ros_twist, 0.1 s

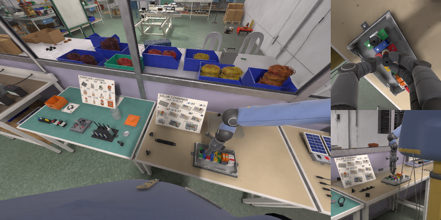R 481 -232 116, 0 -3 -100, 77 -63 2, 14, tips 0 -19 176, 15 16 177, -15 19 178. Base. Camera 130 10 906, 62 16 -77, 24 -97 -1

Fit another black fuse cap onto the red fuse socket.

twist: {linear: {x: 0.000, y: 0.000, z: 0.000}, angular: {x: 0.00, y: 0.00, z: 0.00}}
gripper: {position: 0.001}
thumb: {thumb_x: 0.000, thumb_y: 0.000, thumb_z: 0.000}
index: {index_x: 0.000, index_y: 0.000, index_z: 0.000}
middle: {middle_x: 0.000, middle_y: 0.000, middle_z: 0.000}
cmd_vel: {linear: {x: 0.000, y: 0.000}, angular: {z: 0.00}}
